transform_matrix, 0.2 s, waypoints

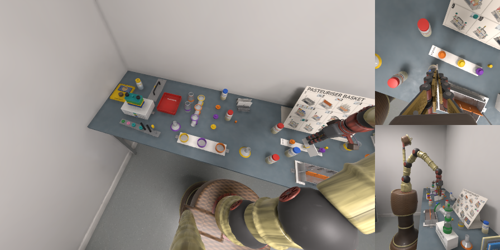R 510 -347 196, 8 1 -100, 43 -90 3, 2. Base. Camera 38 207 896, 45 15 -88, 30 -95 0
matrix: 0.899 0.431 0.085 0.510 0.431 -0.902 0.011 -0.347 0.081 0.027 -0.996 0.196; gripper: 0.002
base: 0.000 0.000 0.000

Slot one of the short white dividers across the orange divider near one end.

matrix: 0.954 0.284 0.093 0.473 0.285 -0.958 0.001 -0.391 0.089 0.026 -0.996 0.198; gripper: 0.000
